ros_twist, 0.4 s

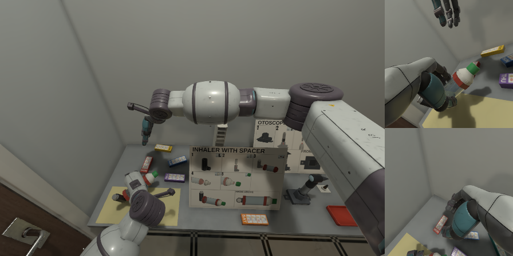R 650 194 252, -22 36 -91, 97 13 -19, 50, tips 21 23 153, 34 93 154, 9 93 154. L 493 239 86, 28 29 -91, -73 -55 -40, 40, tips 25 -25 153, 34 -86 154, 10 -85 155. Base. Camera 139 -4 736, 76 -3 -65, -5 -100 0

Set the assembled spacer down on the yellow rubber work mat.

right_twist: {linear: {x: 0.020, y: -0.007, z: 0.004}, angular: {x: 0.00, y: 0.00, z: 0.00}}
right_gripper: {position: 0.050}
right_thumb: {thumb_x: 0.000, thumb_y: 0.000, thumb_z: 0.000}
right_index: {index_x: 0.000, index_y: 0.000, index_z: 0.000}
right_middle: {middle_x: 0.000, middle_y: 0.000, middle_z: 0.000}
left_twist: {linear: {x: -0.074, y: -0.007, z: -0.036}, angular: {x: 0.19, y: 0.52, z: -0.28}}
left_gripper: {position: 0.025}
left_thumb: {thumb_x: 0.000, thumb_y: 0.000, thumb_z: 0.000}
left_index: {index_x: 0.000, index_y: 0.000, index_z: 0.000}
left_middle: {middle_x: 0.000, middle_y: 0.000, middle_z: 0.000}
cmd_vel: {linear: {x: 0.000, y: 0.000}, angular: {z: 0.000}}
